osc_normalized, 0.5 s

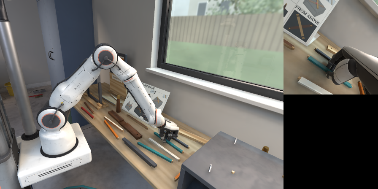R 680 -107 783, 10 1 -99, 98 16 10, 7, tips 22 53 175, 33 82 177, 9 81 177, -14 57 87, -30 57 79. Base. Camera 45 -737 1461, 51 77 -38, 84 -54 5

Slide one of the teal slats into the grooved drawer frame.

[-0.005, 0.024, 0.257, 0.000, 0.000, 0.000, 1.00, -0.007, -0.024, 0.013, 0.005, 0.008, 0.001, -0.001, 0.007, 0.006, -0.002, 0.009, -0.032, -0.008, 0.013, -0.036, 0.000, 0.000, 0.000]
